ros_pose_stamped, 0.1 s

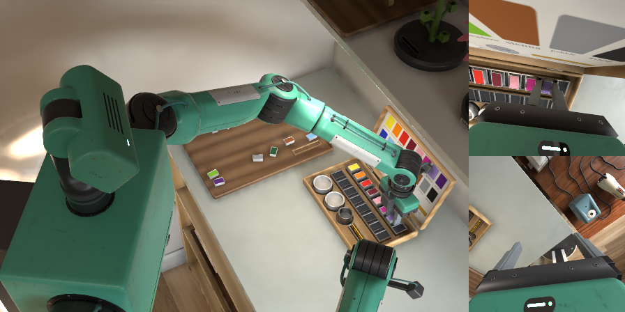R 541 51 237, 0 0 -100, 0 -100 0, 110. L 653 448 32, 1 -1 -100, 53 -85 1, 22. Camera 400 -592 1509, -11 63 -77, 99 12 -4
right_pose: {position: {x: 0.5408, y: 0.0508, z: 0.2371}, orientation: {x: 1.000, y: 0.000, z: -0.001, w: 0.001}}
right_gripper: {position: 0.1100}
left_pose: {position: {x: 0.6530, y: 0.4484, z: 0.0322}, orientation: {x: 0.961, y: 0.276, z: 0.002, w: 0.004}}
left_gripper: {position: 0.0218}

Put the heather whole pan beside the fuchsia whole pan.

right_pose: {position: {x: 0.5408, y: 0.0508, z: 0.2372}, orientation: {x: 1.000, y: 0.000, z: -0.001, w: 0.001}}
left_pose: {position: {x: 0.6535, y: 0.4481, z: 0.0346}, orientation: {x: 0.961, y: 0.275, z: 0.002, w: 0.004}}
left_gripper: {position: 0.0328}
